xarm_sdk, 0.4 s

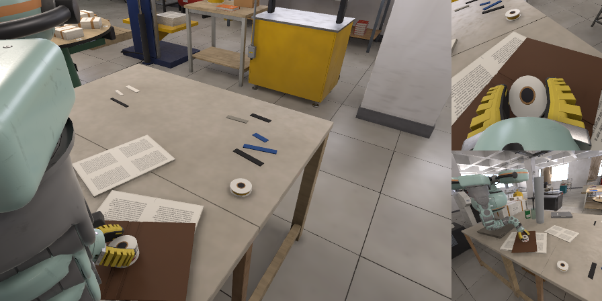R 252 277 62, 74 33 -58, 41 -91 -1, 55. Camera 391 -196 666, 18 78 -59, 98 -20 2
arm.set_servo_cartesian([251.8, 277.1, 61.5, -179.5, -54.2, 23.6])
arm.set_gripper_position(536)

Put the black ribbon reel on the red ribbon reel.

arm.set_servo_cartesian([251.9, 277.9, 57.6, -179.3, -54.1, 23.4])
arm.set_gripper_position(832)
